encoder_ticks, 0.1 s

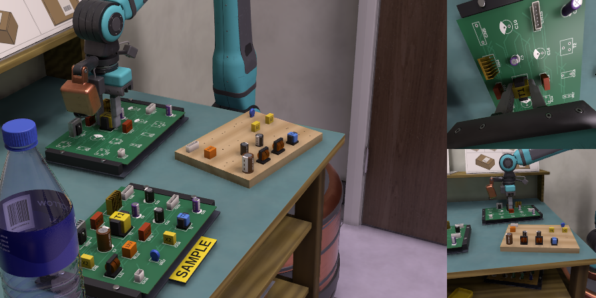R joints -5 -3 111 0 72 -7, 611 51 889, 0 0 -100, -21 98 0, 29. Camera 1655 1109 1582, -72 -52 -46, -58 82 -2
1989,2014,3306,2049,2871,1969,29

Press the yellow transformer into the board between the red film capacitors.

1989,2015,3305,2048,2872,1968,39
